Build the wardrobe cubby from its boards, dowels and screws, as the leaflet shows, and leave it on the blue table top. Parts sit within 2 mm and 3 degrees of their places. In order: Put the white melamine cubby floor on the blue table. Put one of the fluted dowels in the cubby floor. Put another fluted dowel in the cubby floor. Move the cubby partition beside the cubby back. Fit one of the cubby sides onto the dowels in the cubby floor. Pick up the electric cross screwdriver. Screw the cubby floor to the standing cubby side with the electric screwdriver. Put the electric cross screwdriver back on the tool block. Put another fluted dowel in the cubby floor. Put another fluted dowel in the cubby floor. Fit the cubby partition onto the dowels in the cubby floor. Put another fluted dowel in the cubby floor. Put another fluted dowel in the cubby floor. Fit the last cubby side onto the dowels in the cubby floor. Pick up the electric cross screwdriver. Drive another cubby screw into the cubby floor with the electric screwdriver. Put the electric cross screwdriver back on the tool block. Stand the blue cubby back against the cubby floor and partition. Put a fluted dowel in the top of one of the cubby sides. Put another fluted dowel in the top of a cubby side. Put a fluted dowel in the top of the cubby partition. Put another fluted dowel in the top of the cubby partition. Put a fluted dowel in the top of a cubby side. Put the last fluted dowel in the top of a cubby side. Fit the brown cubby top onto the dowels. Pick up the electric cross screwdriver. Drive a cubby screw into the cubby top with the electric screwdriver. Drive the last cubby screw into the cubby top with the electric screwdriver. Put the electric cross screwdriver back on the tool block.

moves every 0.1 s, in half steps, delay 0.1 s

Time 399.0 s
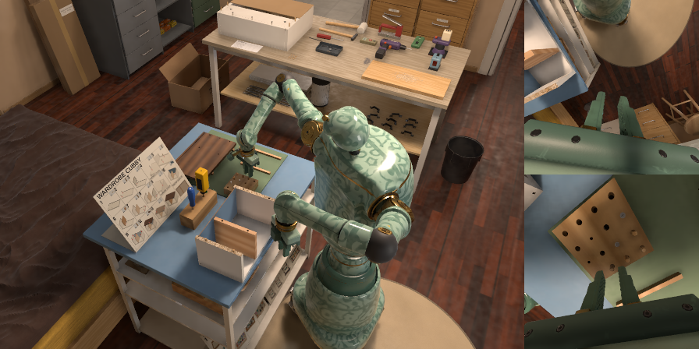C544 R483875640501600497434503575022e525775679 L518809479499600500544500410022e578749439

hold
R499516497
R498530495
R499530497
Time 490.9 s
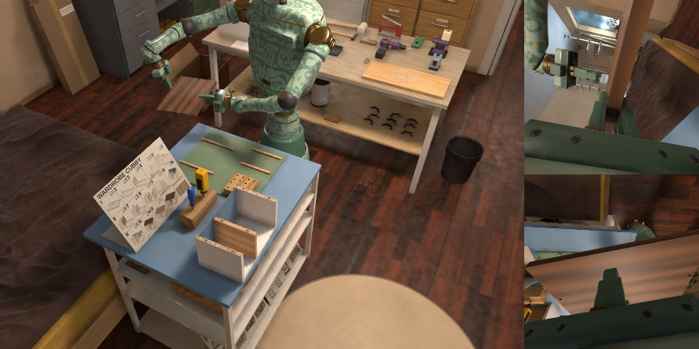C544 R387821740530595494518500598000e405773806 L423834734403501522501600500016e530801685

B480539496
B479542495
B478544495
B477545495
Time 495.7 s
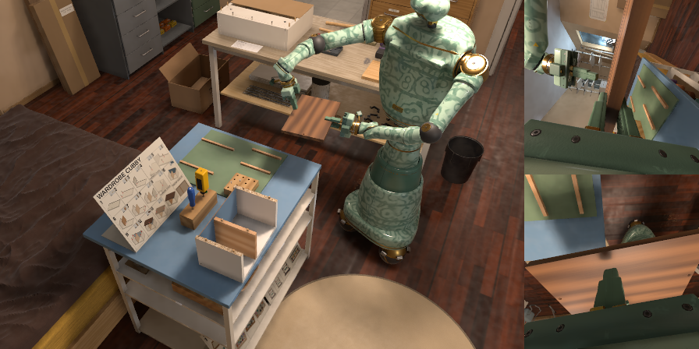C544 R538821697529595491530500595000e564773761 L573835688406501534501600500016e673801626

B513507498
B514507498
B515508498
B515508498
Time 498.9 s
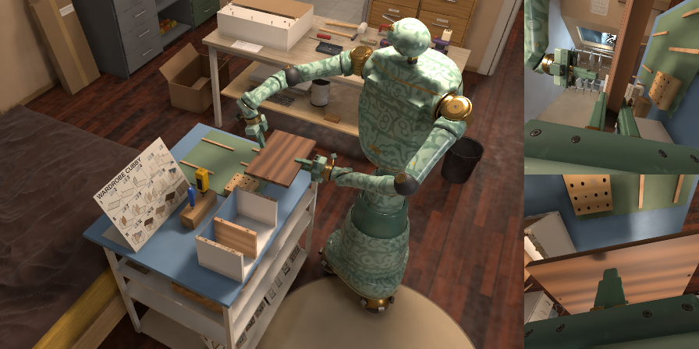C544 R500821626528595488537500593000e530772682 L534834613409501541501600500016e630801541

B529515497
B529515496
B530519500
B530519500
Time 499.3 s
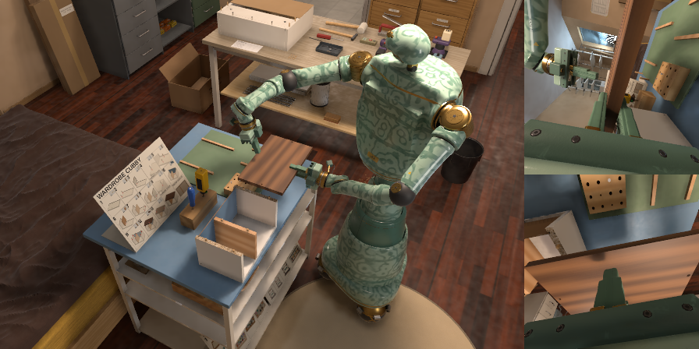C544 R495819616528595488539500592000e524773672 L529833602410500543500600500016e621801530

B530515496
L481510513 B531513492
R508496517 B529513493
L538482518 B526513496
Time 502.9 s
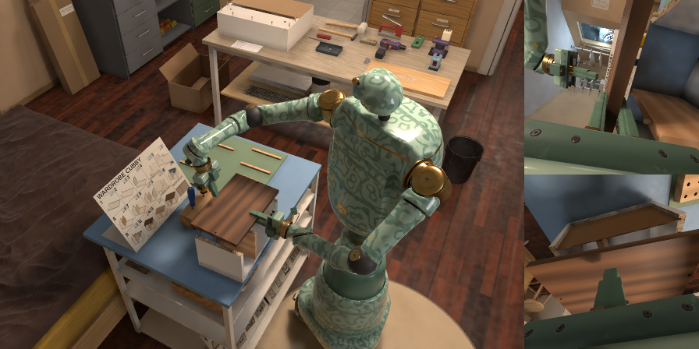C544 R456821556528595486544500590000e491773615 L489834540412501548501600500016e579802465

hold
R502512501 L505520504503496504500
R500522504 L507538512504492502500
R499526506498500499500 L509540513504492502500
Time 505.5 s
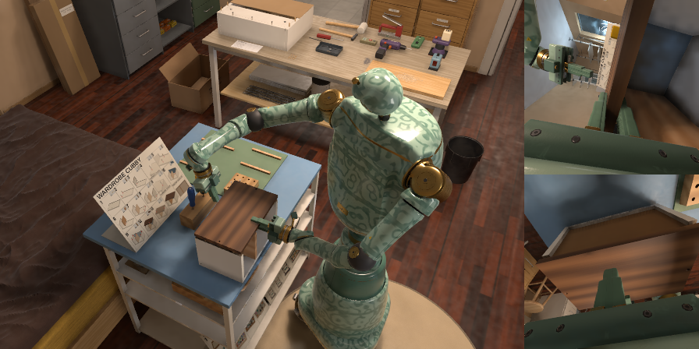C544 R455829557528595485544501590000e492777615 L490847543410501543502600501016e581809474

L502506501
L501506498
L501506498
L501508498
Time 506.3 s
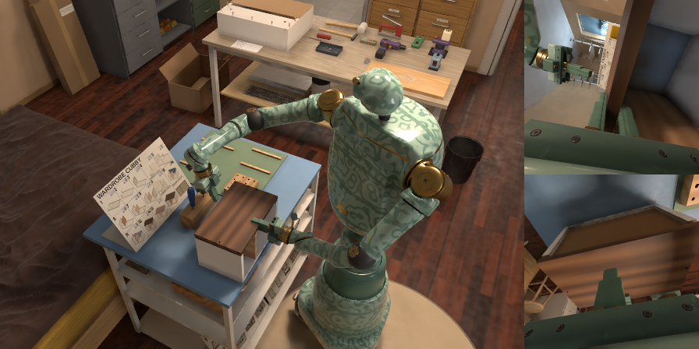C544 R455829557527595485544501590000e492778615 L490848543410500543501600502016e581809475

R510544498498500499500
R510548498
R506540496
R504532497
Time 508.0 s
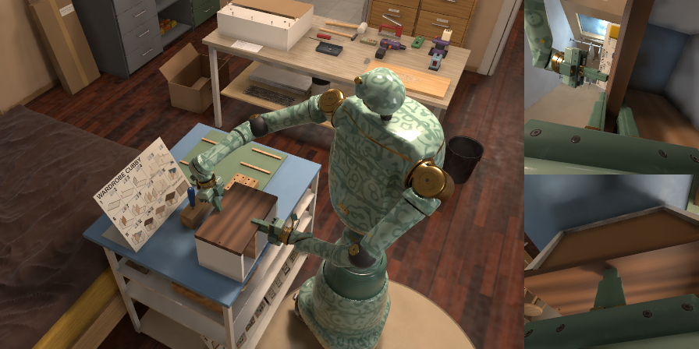C544 R457843556526595484545503589000e495784614 L490849543410500543501600502016e580809477

hold
L500538500
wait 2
R503536499
R503540499
R503542499
R503544499
R503546499
R503548499
hold
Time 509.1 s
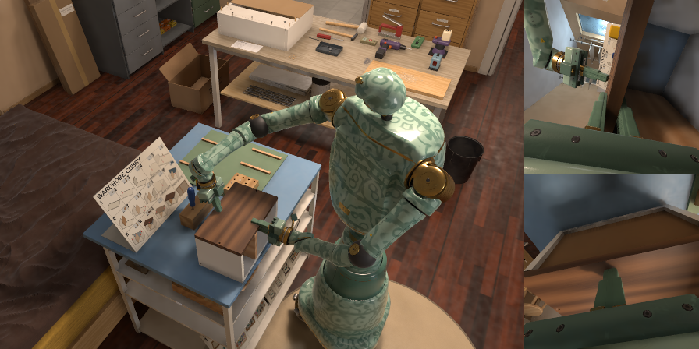C544 R457843556526595484545503589000e495785613 L490849543410500543501600502016e580809477

hold
R503534499 L501528498
R503520499 L501520498
R503506499 L503512499502500501500
R503496499 L503506499501500498518
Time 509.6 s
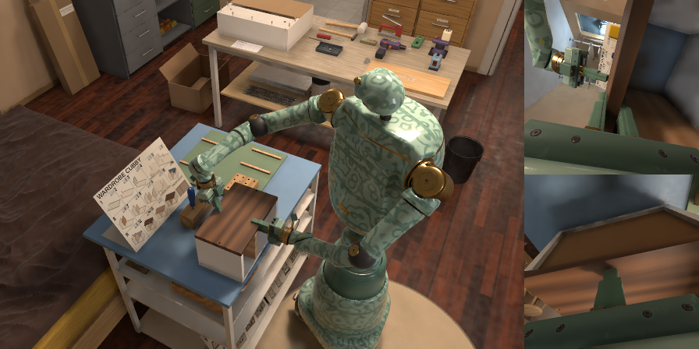C544 R457843556527595484545502589000e494785614 L490849543410501543501600501016e581810476

R503492499 L503504499
hold
hold
R497502501 L504504497
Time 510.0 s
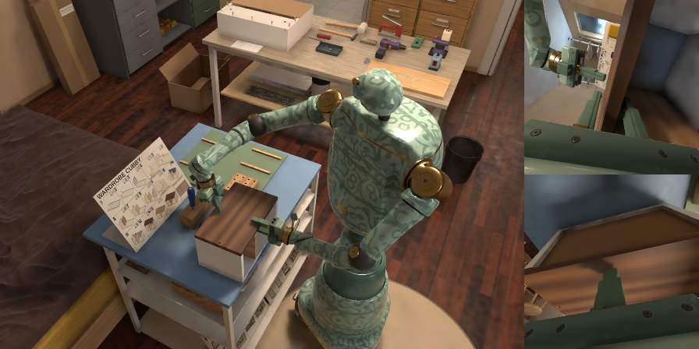C544 R457842556527595484544502590000e494784615 L491849543410502543502600501034e581810475

R489486506 L520504490
R478468510 L537504482
R474460512502500501500 L545504479
R473460516 L548504478
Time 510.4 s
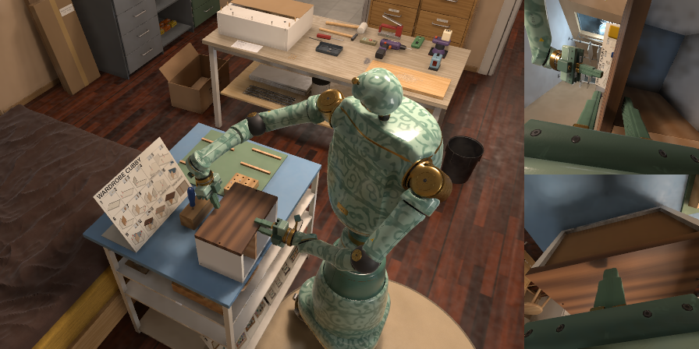C544 R454837558527595484544502590000e493780614 L496849540410502543503600502034e586810469

R471460537502500505500 L551504475
R468464563504502511500 L553502476e531494457
R464484591508502515500 L535502486
R458506613511502519540
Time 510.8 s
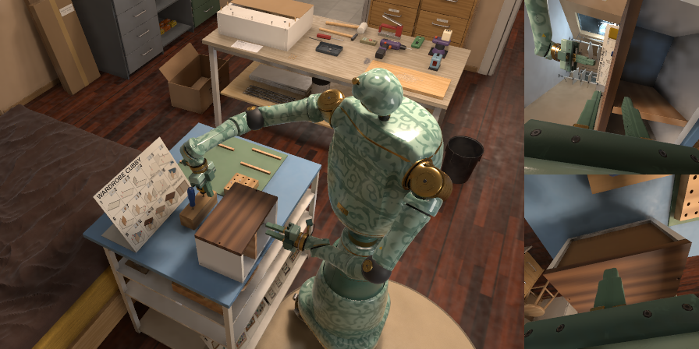C544 R448828566523596486545502589000e492776619 L506849535410502543503600502034e591810463

R456518623510502520540
R457520621510502522540
R460524614510502520535
R465526598509502518500
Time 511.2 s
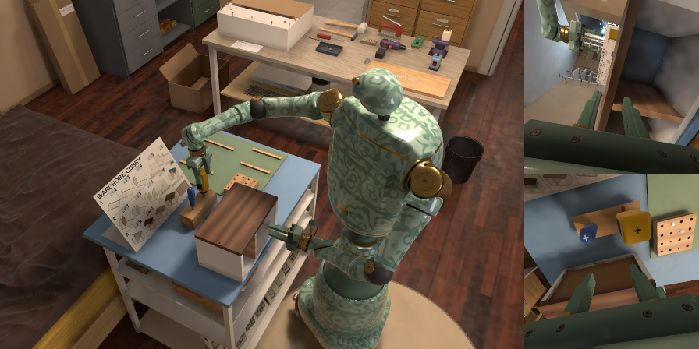C544 R439831592508600494546502589055e497775633 L507849535410502543503600502034e592810462

R480518557506502511500
R494508517
hold
hold
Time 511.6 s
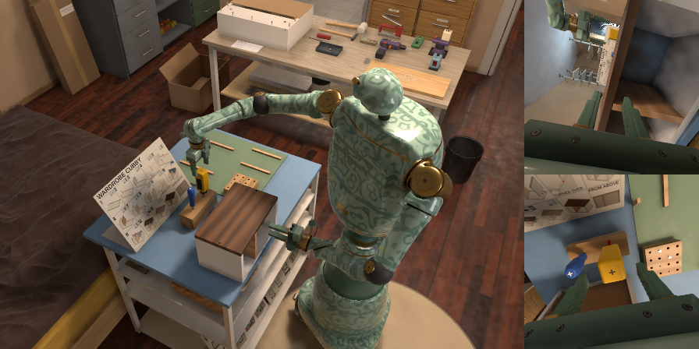C544 R434834606499600498547502588075e499775639 L507849535410502543503600502034e592810462

hold
R500504500
R499506497 L499506502
L500508500
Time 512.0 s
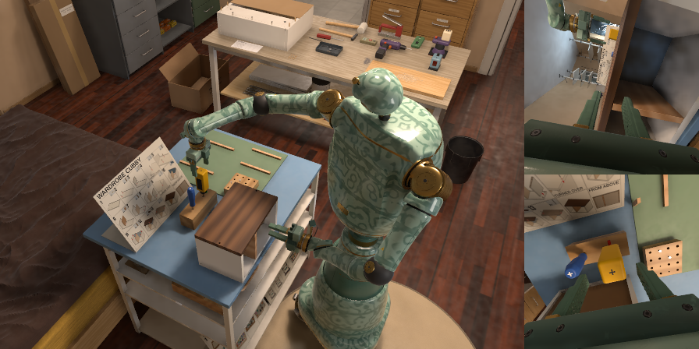C544 R434834606499600498547502588075e499775639 L507849535410502543503600502034e592810462

hold
hold
hold
R500532500504498502500
R498560499507498503500 L500502500
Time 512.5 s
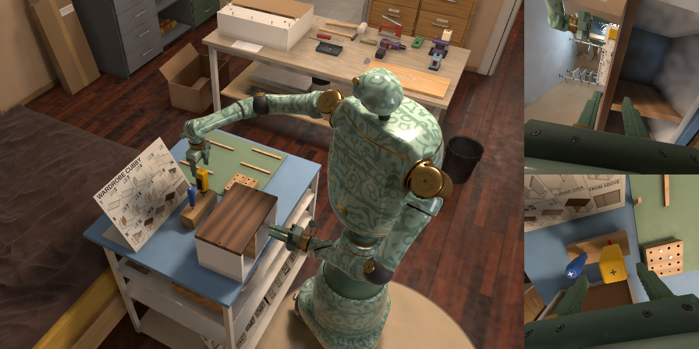C544 R434834605499600498547502588075e499775638 L507850535410502543503600502034e592810462

R498564499
R500558500
R500554500
R500552500
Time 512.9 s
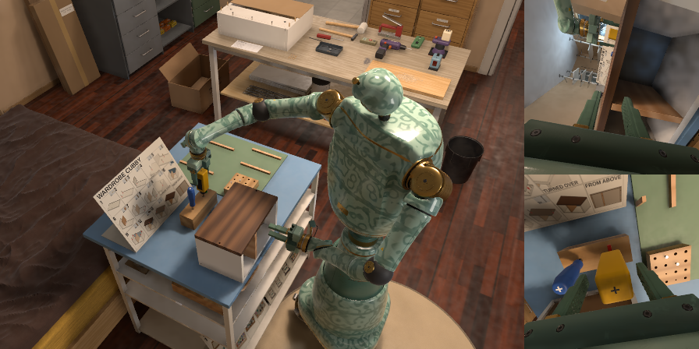C544 R434848605498600501547500588075e499782634 L507849535410502543503600502034e592810462

R501538498
R500524500
R502512501500498500500
hold
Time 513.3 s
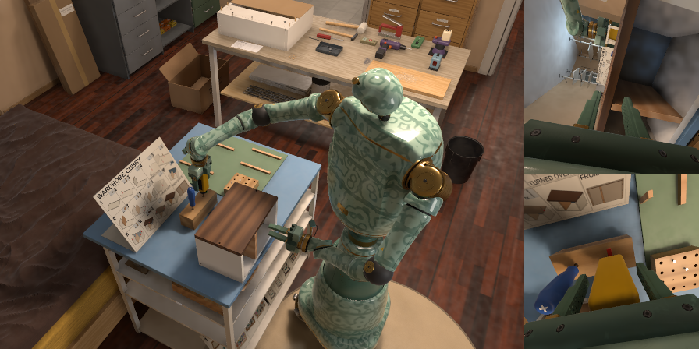C544 R434856605498600501546500589075e500784632 L507849535410502543503600502034e592810462

R500502500
R500502500500500500460
R500502500500500500460
R500502500500500500460
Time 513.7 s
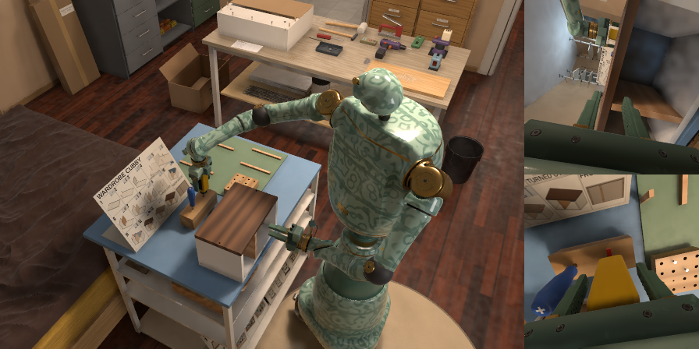C544 R434856605498600501546500589067e500784632 L507849535410502543503600502034e592810462

R500502500500500500460
R500502500502500501490
R500502500502500501490
R499502502500500500490
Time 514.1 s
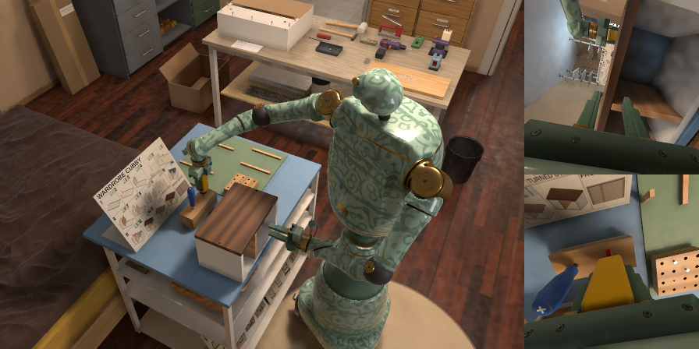C544 R434856605498600501546500589042e500784632 L507849535410502543503600502034e592810462

hold
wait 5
R499500502
hold
hold
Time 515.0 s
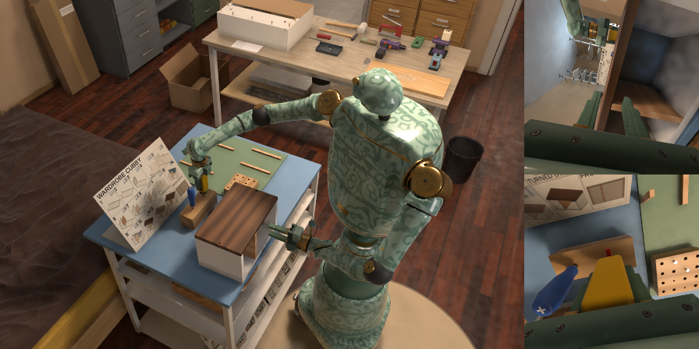C544 R434856605498600501546500589042e500784632 L507849535410502543503600502034e592810462

R499492502
R499482502
R499464502
R500448500
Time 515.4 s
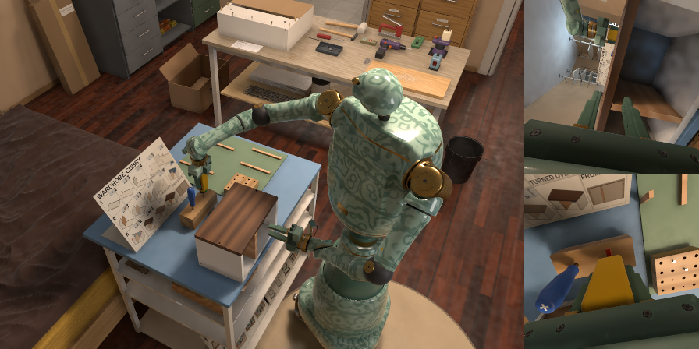C544 R434853605498600501546500589042e499783633 L507849535410502543503600502034e592810462

R499442502
R501442503e496464522
R508450511
R519462520502502501500
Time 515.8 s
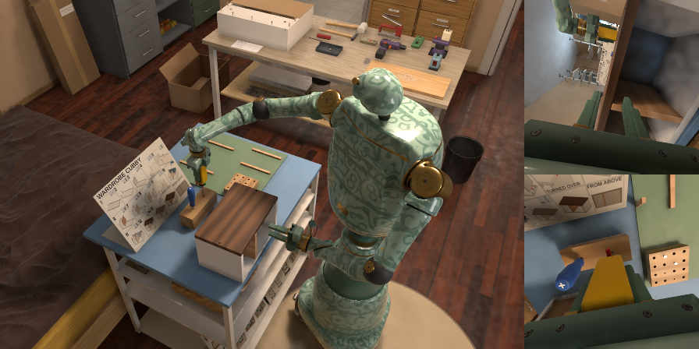C544 R434840605498600501546500589042e500776638 L507849535410502543503600502034e592810462

R534478531500502500500
R544496543498502499500
R549504547
R550506548496500498500
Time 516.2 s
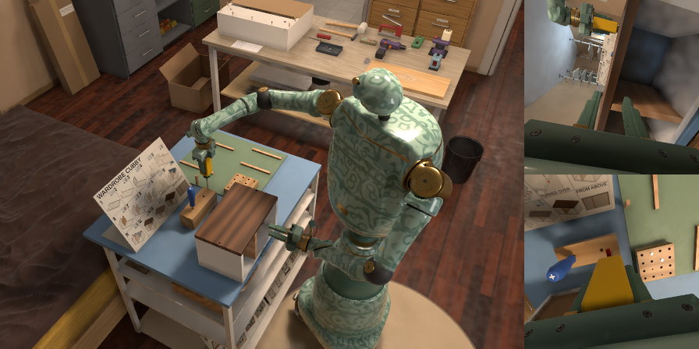C544 R440837612497600501547500588042e504773647 L507849535410502543503600502034e592810462

R550506548
R550504548499502497500
R550504548499502497500
R548506549
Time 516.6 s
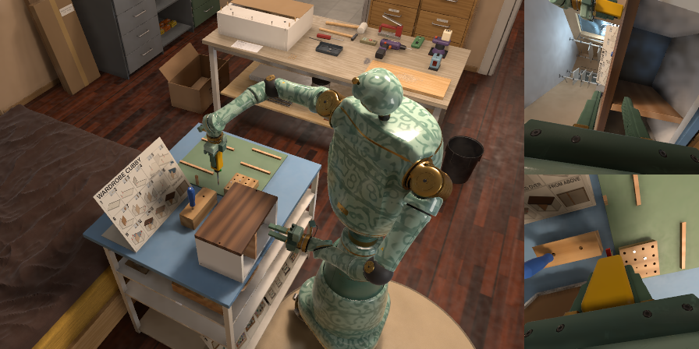C544 R451838622498600500547501588042e512766659 L507849535410502543503600502034e592810462

R549506547498502499500
R546504544
R529502527
R511500510
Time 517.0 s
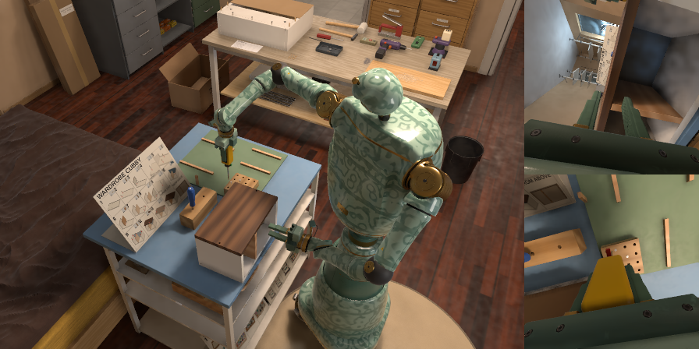C544 R461839632498600499548502588042e519755666 L507849535410502543502600502034e592810462

hold
hold
hold
hold
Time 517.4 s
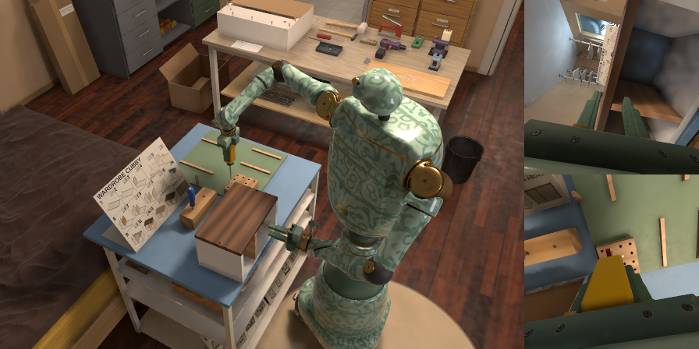C544 R463839633499600499548501588042e520754667 L507849535410502543503600502034e592810462

R502512496
R503522495
R502520496
R500514500
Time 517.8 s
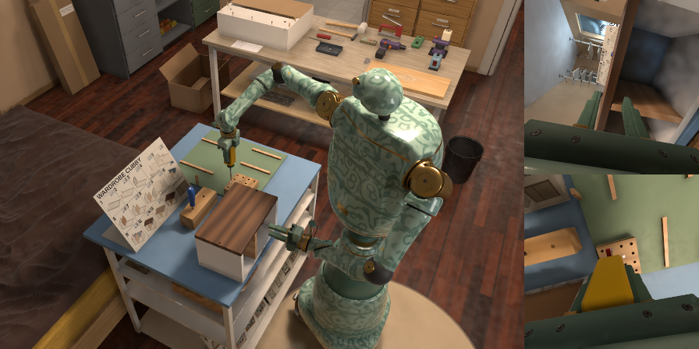C544 R463842633499600499548501587042e519755666 L507849535410502543503600502034e592810462

R500510500
R501508498
R503508499
R502506501498500499500
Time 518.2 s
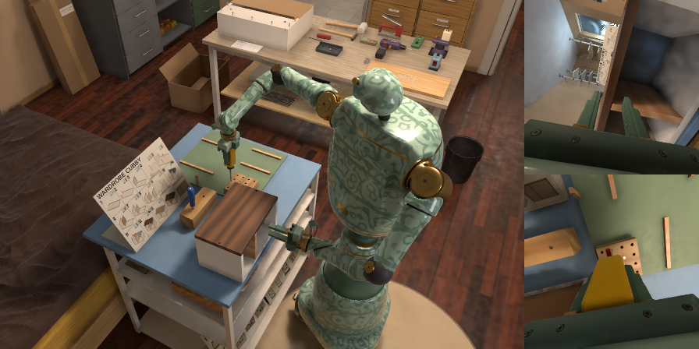C544 R463844633498600499548501588042e519757666 L507849535410502543503600502034e592810462

R502506501
hold
hold
hold
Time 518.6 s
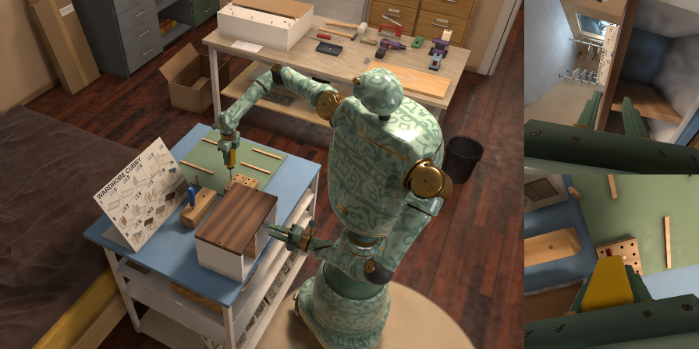C544 R463845633498600499548502588042e519757666 L508849535410502543502600502034e592810462

hold
R501502498
R501500498
R501494498
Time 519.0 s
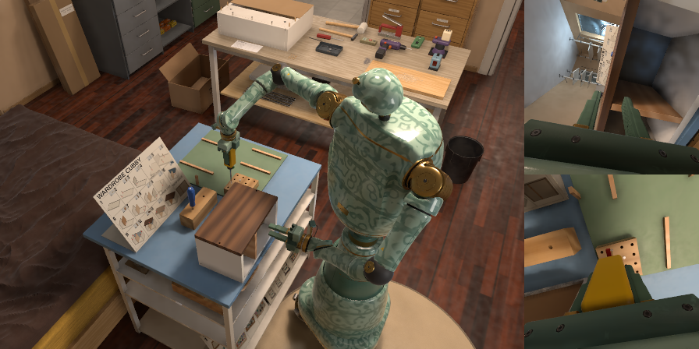C544 R463845633499600499548501588042e519757666 L507849535410502543503600502034e592810462

R500490500
R500482500
R502476501
R500464500
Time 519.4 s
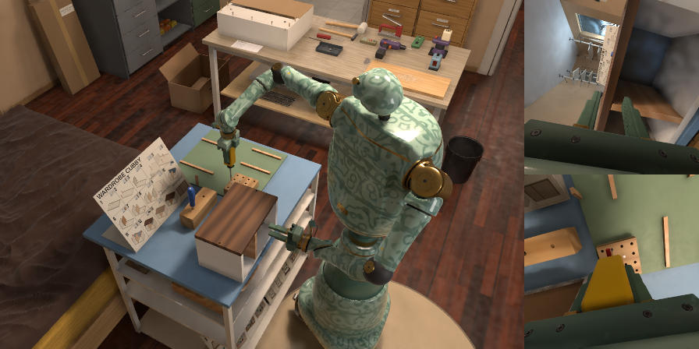C544 R463842633499600499548502588042e519756666 L507849535410502543503600502034e592810462

R501454498
R509454495
R513462495
R509480495
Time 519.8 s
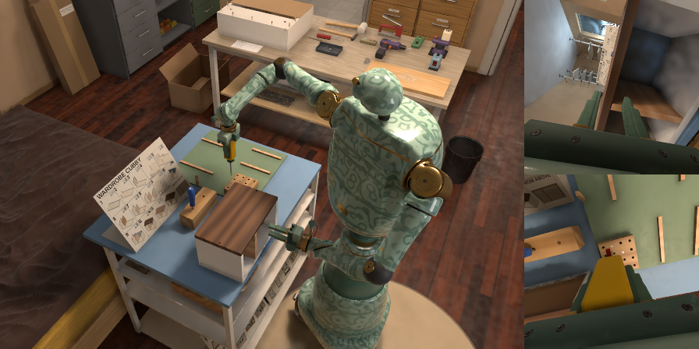C544 R464832632499600499548502588042e521751667 L507849535410502543503600502034e592810462

hold
hold
hold
R499514502
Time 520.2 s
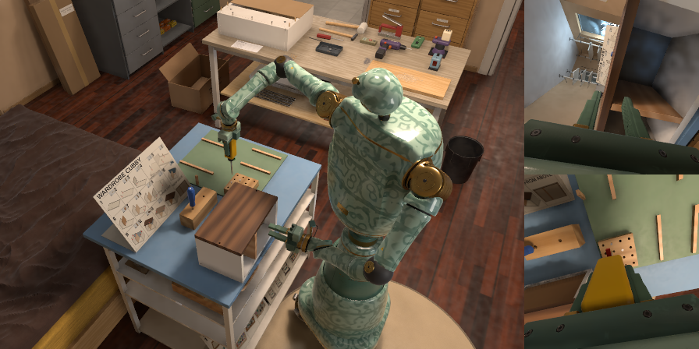C544 R464831632499600499548502588042e522750668 L507850535410502543503600502034e592810462

R496530505
R493536506502500501500
R493532506
R497520501
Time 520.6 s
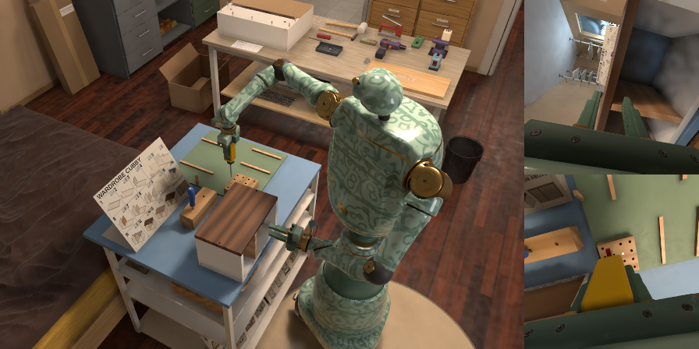C544 R463837633499600499548501588042e520753667 L507849535410502543503600502034e592810462

R502506501
hold
hold
hold
R498512499
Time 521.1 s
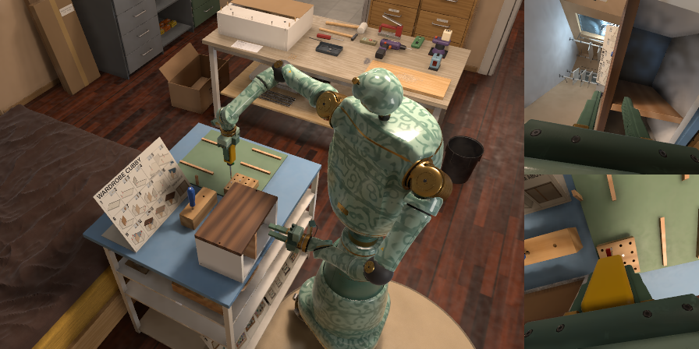C544 R463839633499600499548501588042e520754666 L507849535410502543503600502034e592810462

R499522497
R501522498
R500516500
R502512501
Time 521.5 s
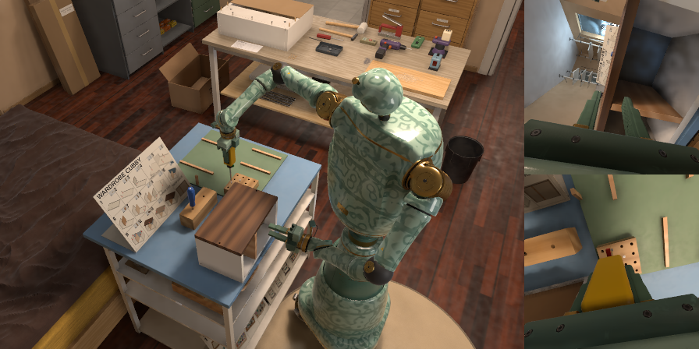C544 R462842633499600499548501588042e519756666 L507849535410502543503600502034e592810462

R502508501
R502508501
R501508498
R503506499
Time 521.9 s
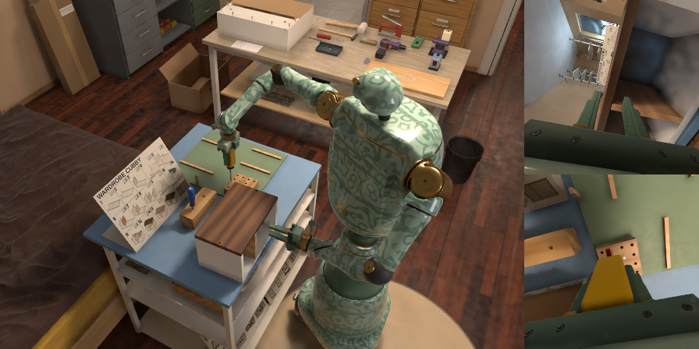C544 R462845633498600499548501588042e518757665 L507849535410502543503600502034e592810462

R502506501
hold
hold
hold
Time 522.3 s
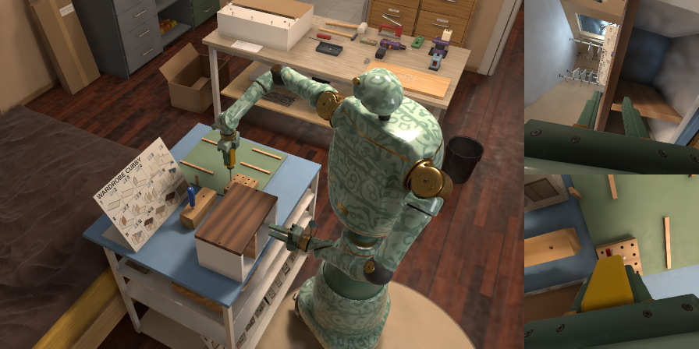C544 R463845633498600499548501588042e518757665 L508849535410502543502600502034e592810462

R502502501
R500498500
R500494500
R501490498
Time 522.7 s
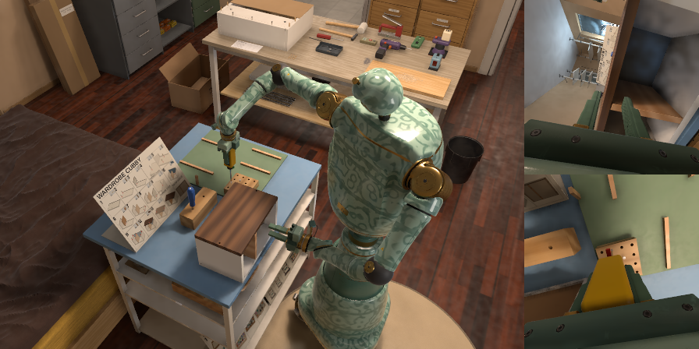C544 R463844633499600500548501588042e518757665 L507849535410502543503600502034e592810462

R501484498
R500476500
R500464500
R503452499
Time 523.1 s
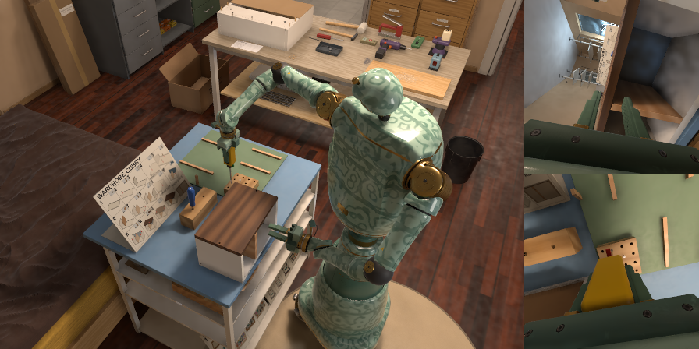C544 R463841633499600500548501588042e519755666 L507849535410502543503600502034e592810462

R508454497
R511464494
R509480495
hold
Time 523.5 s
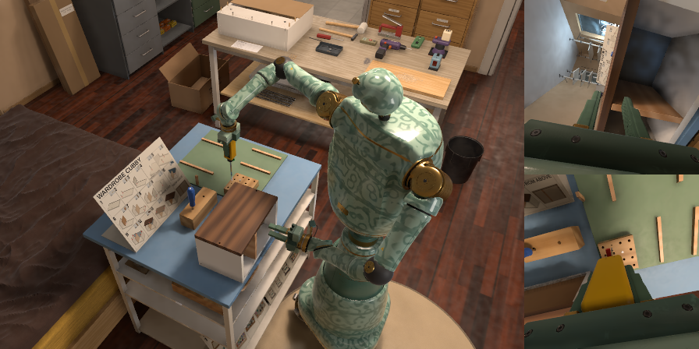C544 R464832632498600500548501588042e521750668 L507849535410502543502600502034e592810462

hold
hold
R500454500500502500500
R500408500
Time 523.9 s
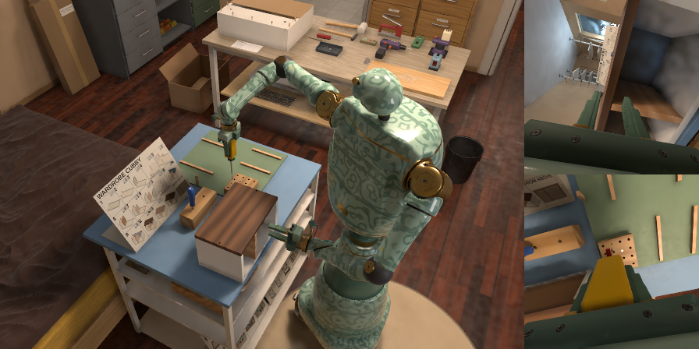C544 R464831632499600499548501588042e522750668 L507849535410502543503600502034e592810462

R503390499
R502392496e518476508
R499396484500498500500
R498406466500494500500
